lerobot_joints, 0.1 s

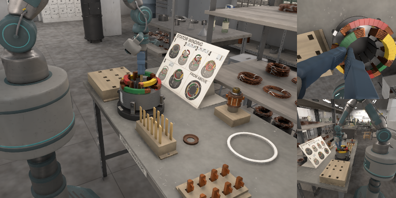R joints 27 30 118 -2 33 -156, 449 -214 170, -2 -1 -100, -76 -65 2, 3. Torso joints 256. Base. Camera -292 -941 567, 65 60 -46, 68 -74 0
{"j1.pos": 26.6, "j2.pos": 30.0, "j3.pos": 117.5, "j4.pos": -1.9, "j5.pos": 33.4, "j6.pos": -155.8, "grip.pos": 3, "t1.pos": 256.3, "forward.pos": 0.0, "left.pos": 0.0, "turn_left.pos": 0.0}

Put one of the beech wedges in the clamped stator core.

{"j1.pos": 26.9, "j2.pos": 29.0, "j3.pos": 117.7, "j4.pos": -1.9, "j5.pos": 34.3, "j6.pos": -156.1, "grip.pos": 20, "t1.pos": 256.4, "forward.pos": 0.1, "left.pos": 0.3, "turn_left.pos": 0.0}
